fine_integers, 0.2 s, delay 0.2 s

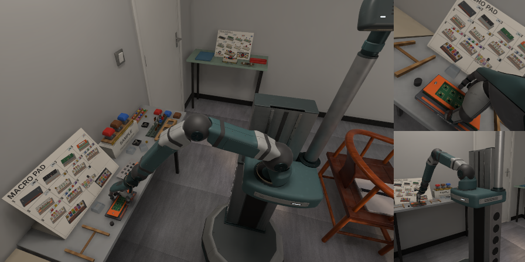R 232 -661 783, 19 -2 -98, -2 -100 2, 41, tips 15 8 124, 15 85 125, 6 44 68. Base. Camera 653 -178 1691, -73 -18 -65, -24 97 1
23203,-66145,78280,31068,-298,2954,4130,1535,815,12424,1507,8485,12533,629,4405,6849,0,0,0

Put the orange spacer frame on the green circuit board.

23196,-66145,79617,31070,-299,2952,4026,1484,894,12427,1512,8480,12533,629,4386,7335,-6,0,4
